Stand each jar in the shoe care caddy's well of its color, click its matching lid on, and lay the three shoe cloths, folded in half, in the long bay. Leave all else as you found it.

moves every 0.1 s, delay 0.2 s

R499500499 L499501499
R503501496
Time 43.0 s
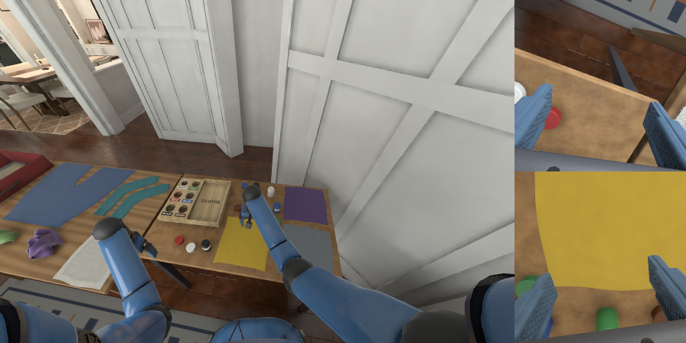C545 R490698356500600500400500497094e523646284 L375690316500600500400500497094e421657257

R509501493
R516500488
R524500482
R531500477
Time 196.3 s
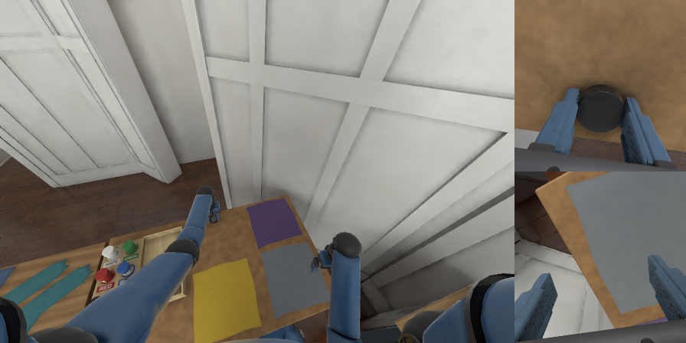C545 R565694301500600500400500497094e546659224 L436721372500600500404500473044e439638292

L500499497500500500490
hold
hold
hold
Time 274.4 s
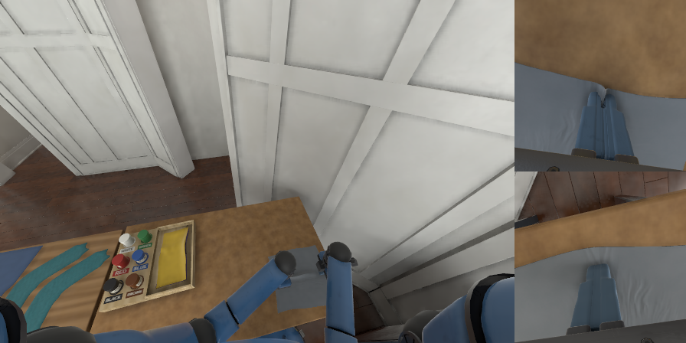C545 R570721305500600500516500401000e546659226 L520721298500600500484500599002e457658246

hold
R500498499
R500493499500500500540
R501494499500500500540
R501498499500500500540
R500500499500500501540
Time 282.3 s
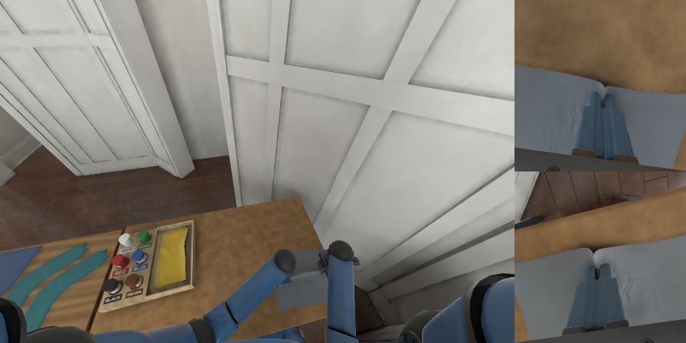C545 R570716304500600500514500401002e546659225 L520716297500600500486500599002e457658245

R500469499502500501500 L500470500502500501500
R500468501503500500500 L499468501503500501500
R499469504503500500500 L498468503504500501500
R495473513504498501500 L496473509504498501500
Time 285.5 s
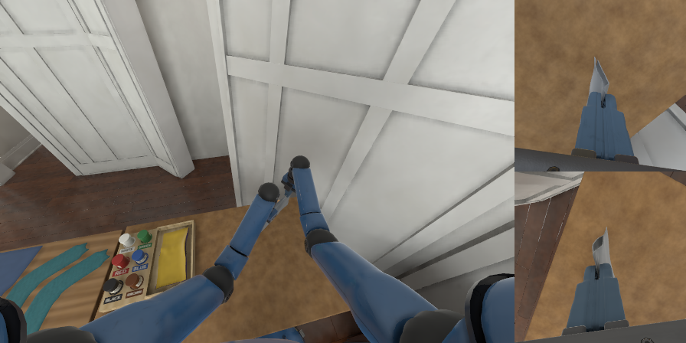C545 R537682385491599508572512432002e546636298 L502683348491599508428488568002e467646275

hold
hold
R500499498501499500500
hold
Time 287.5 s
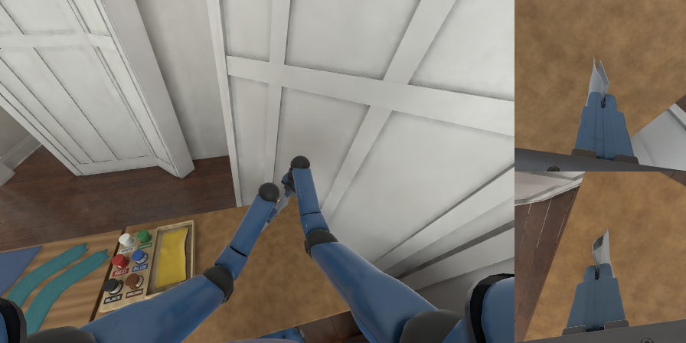C545 R537682385491599508573512432002e546636298 L502683348491599508428489568002e467646275

B500500526
B500500536
B500499545
B499499553
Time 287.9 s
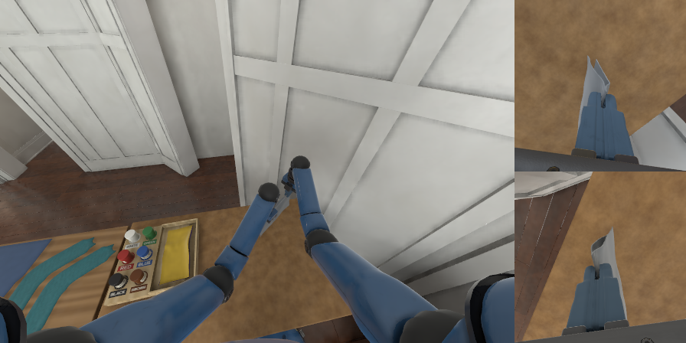C545 R536682385491599508573513432002e545636299 L502683348491599508428488568002e466646275

B499499560
B499499566
B500499571
B500499575
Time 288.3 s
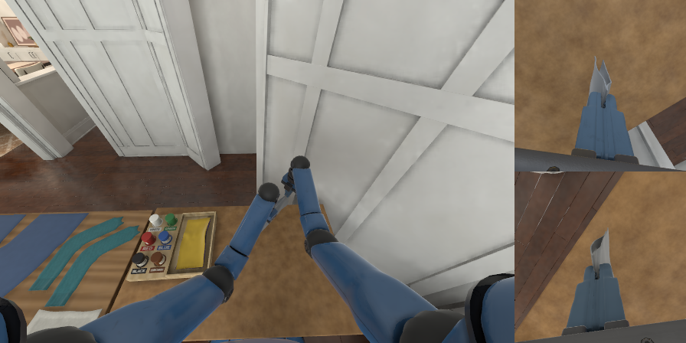C545 R537682385491599508573512432002e544636299 L502683348491599508428489568002e465646274

B500499578
B499499579
B499499578
B497500580
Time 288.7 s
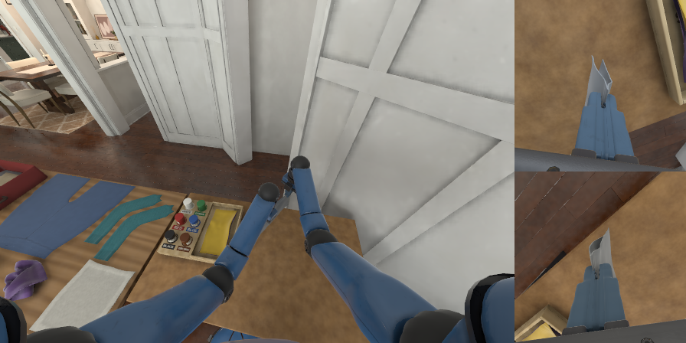C545 R537682385491599508573512432002e546636298 L502683348491599508428489568002e467646275

B496500577
B498500571
B501500566
B502499559
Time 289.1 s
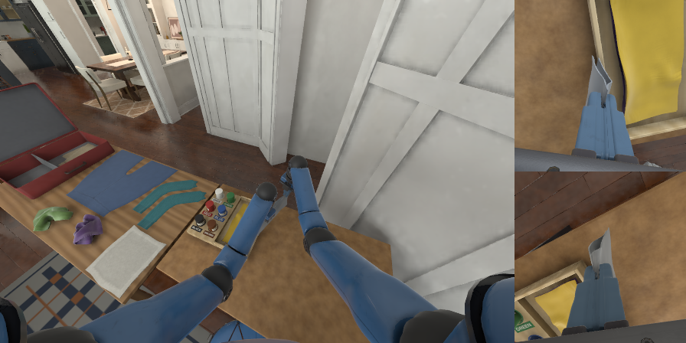C545 R532682388490599509572513432002e538635302 L497683351491599508428488568002e459647279

B502499550
B501499541
B500499534
B500499526
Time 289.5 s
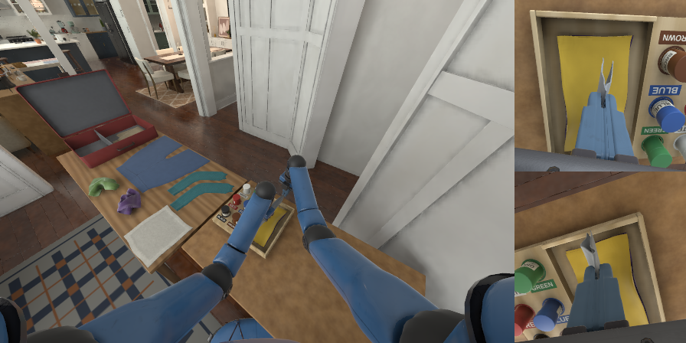C544 R533682391491599509573512433002e541634308 L499683354492599508428489568002e463646284

B501499516
hold
hold
hold
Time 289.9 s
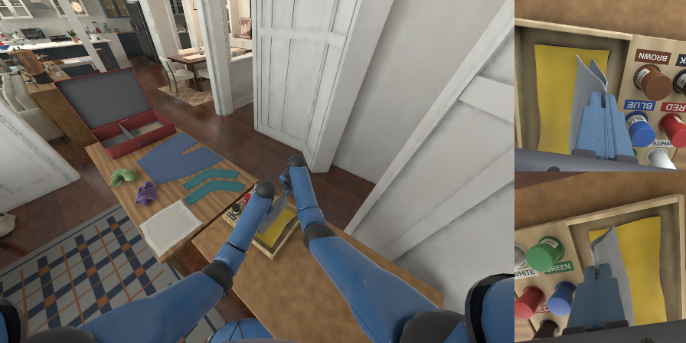C544 R532682391491599508573512432002e540633309 L498683355491599508428488568002e461645284

hold
hold
R498503504
L498502502
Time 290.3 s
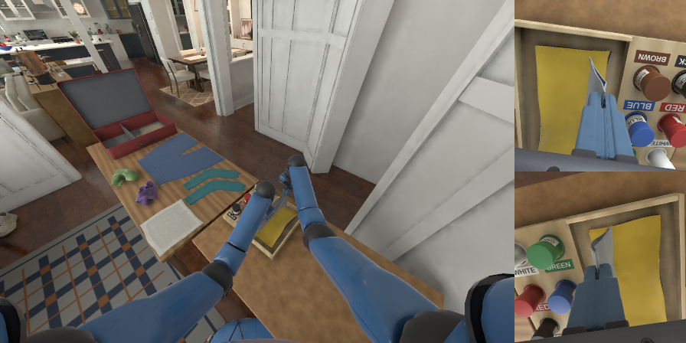C544 R532682392491599509573513432002e540633310 L498683356491599508428488568002e461645286

hold
hold
hold
hold
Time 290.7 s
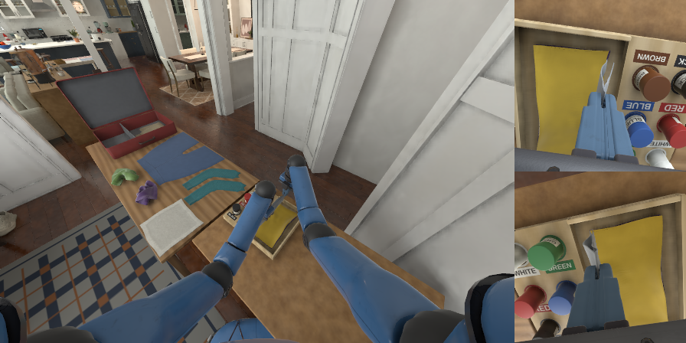C544 R533682392491599509573512432002e540633309 L498683355491599508428488568002e462645284

hold
hold
hold
hold
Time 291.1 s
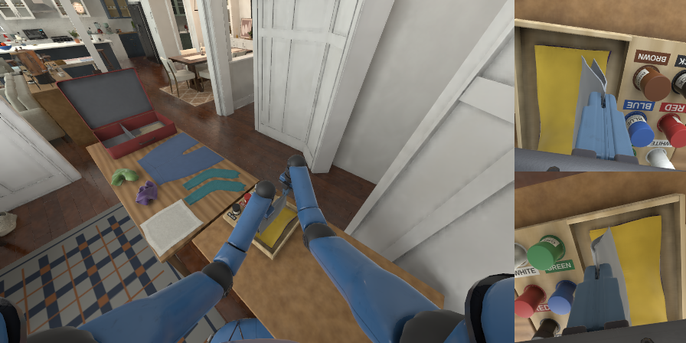C544 R532682392491599509573513432002e540633309 L498683355491599508428488568002e462645285

hold
hold
hold
hold
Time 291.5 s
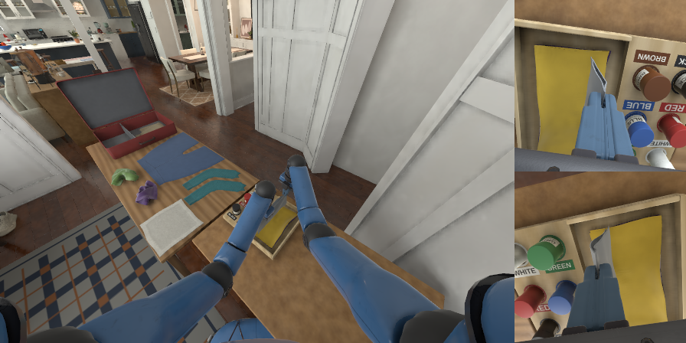C544 R532682392491599509573513432002e540633309 L498683355491599508428488568002e462645285

hold
hold
hold
hold
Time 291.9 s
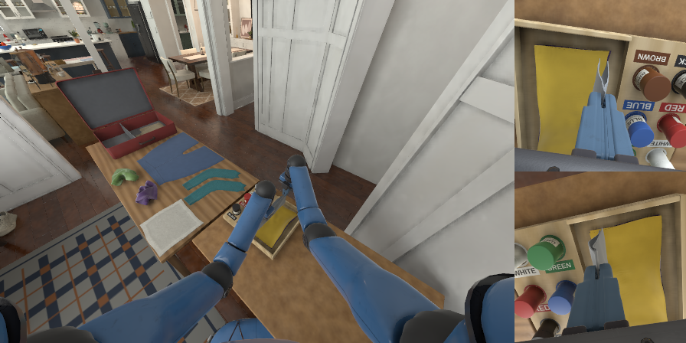C544 R533682392491599509573513432002e540633309 L498683355491599508428488568002e462645285

hold
hold
hold
hold
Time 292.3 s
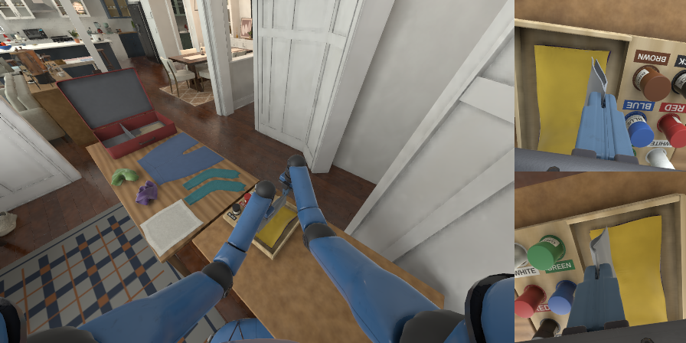C544 R532682392491599509573513432002e540633309 L498683355491599508428488568002e462645285

hold
hold
hold
hold
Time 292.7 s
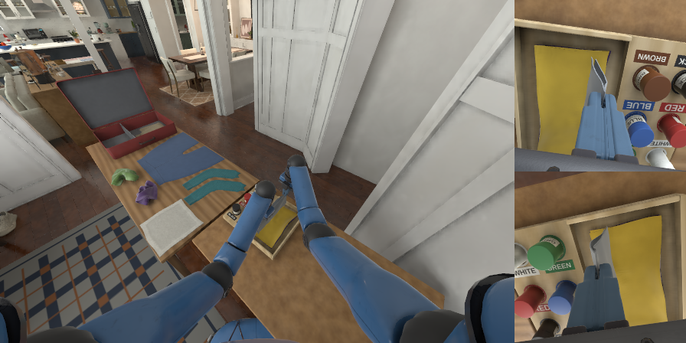C544 R532682392491599509573513432002e540633309 L498683355491599508428488568002e462645285

hold
hold
hold
hold
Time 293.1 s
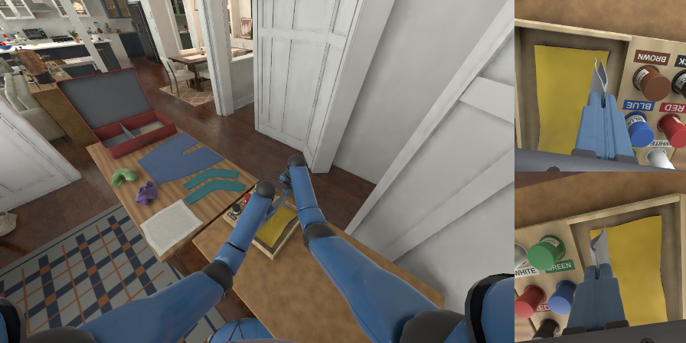C544 R532682392491599509573513432002e540633309 L498683355491599508428488568002e462645285

hold
hold
hold
R498502502
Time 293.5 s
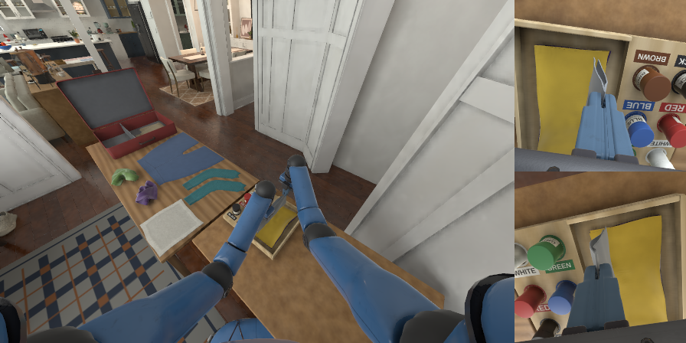C544 R532682392491599509573513432002e540633309 L498683355491599508428488568002e462645285

R496504503 L497502502
R494506504 L495503503
R492507506 L492505505500499500500
R489507508500499500500 L490507506
